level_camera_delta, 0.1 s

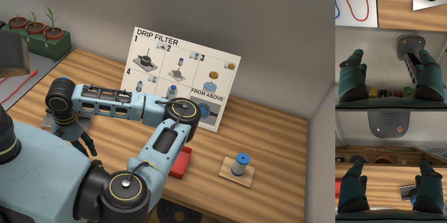R -207 773 597, 0 100 0, -96 0 30, 112, tips 19 -66 131, 19 66 131, -19 66 131, -19 -66 131. L -499 663 691, 0 100 0, 96 0 -30, 112, tips 19 66 131, 19 -66 131, -19 -66 131, -19 66 131. Base. Camera 896, 8 69 72, 99 -11 0

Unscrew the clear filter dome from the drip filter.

R499500500 L499500500 B522548517
